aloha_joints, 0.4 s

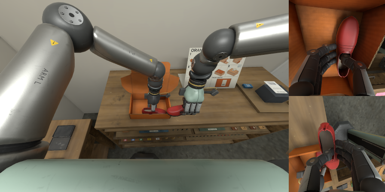R joints 135 39 -129 130 -66 36 -7, 356 -207 174, -26 -1 -97, -97 0 26, 0, tips 0 -12 144, 23 4 145, 0 3 145, -23 5 146. L joints 112 -5 -126 95 -49 25 -170, 451 -54 36, -10 0 -99, -99 0 10, 0, tips 0 9 144, 23 -9 146, 0 -8 146, -23 -6 146. Torso joints 736. Base. Head 0 53. Camera 130 -2 595, 60 0 -80, 0 -100 0
[1.960, -0.093, -2.208, 1.657, -0.856, 0.428, -2.964, 0.00, 0.000, 0.009, 0.144, 0.023, -0.009, 0.146, 0.000, -0.008, 0.146, -0.023, -0.006, 0.146, 2.364, 0.686, -2.247, 2.273, -1.146, 0.630, -0.123, 0.00, 0.000, -0.012, 0.144, 0.023, 0.004, 0.145, 0.000, 0.003, 0.145, -0.023, 0.005, 0.146, 0.736, 0.000, 0.000, 0.000, 0.001, 0.921]

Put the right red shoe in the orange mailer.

[1.960, -0.092, -2.207, 1.658, -0.856, 0.429, -2.964, 0.05, 0.000, 0.014, 0.144, 0.023, -0.014, 0.146, 0.000, -0.013, 0.146, -0.023, -0.011, 0.146, 2.365, 0.686, -2.247, 2.274, -1.147, 0.631, -0.123, 0.00, 0.000, 0.008, 0.134, 0.023, -0.009, 0.138, 0.000, -0.007, 0.140, -0.023, -0.007, 0.140, 0.736, 0.000, 0.000, 0.000, 0.001, 0.921]
